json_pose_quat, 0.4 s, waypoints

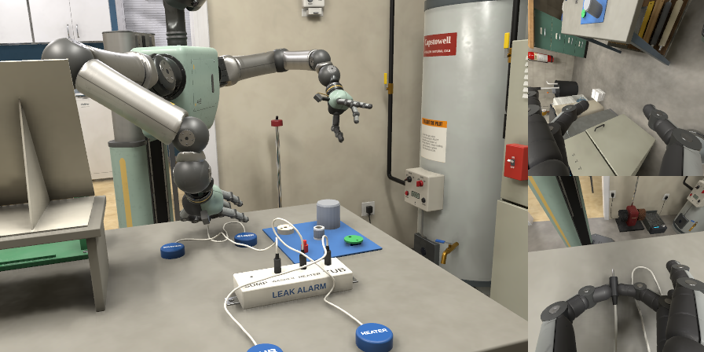R 278 -390 35, -18 74 -64, 93 34 14, 6, tips 0 -15 129, 23 78 145, 0 9 132, -23 84 142. L 573 124 181, 33 -62 -71, -54 50 -68, 80, tips 0 50 145, 23 -103 129, 0 -48 146, -23 -103 129. Base. Camera 694 -1408 391, -25 94 -23, 97 25 -4
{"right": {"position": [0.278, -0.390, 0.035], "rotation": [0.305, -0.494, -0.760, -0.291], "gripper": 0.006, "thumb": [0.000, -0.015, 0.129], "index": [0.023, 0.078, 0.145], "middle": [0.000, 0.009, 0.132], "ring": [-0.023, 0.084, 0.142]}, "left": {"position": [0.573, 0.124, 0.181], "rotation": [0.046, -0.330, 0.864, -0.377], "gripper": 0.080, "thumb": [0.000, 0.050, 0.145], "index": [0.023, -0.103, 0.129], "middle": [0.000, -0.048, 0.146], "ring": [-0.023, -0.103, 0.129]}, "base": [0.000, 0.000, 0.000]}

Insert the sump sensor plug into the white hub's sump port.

{"right": {"position": [0.278, -0.390, 0.039], "rotation": [0.304, -0.497, -0.758, -0.293], "gripper": 0.000, "thumb": [0.000, -0.004, 0.121], "index": [0.023, 0.077, 0.145], "middle": [0.000, -0.011, 0.117], "ring": [-0.023, 0.077, 0.146]}, "left": {"rotation": [0.047, -0.326, 0.866, -0.377], "middle": [0.000, -0.047, 0.147], "ring": [-0.023, -0.102, 0.130]}, "base": [0.000, 0.000, 0.001]}
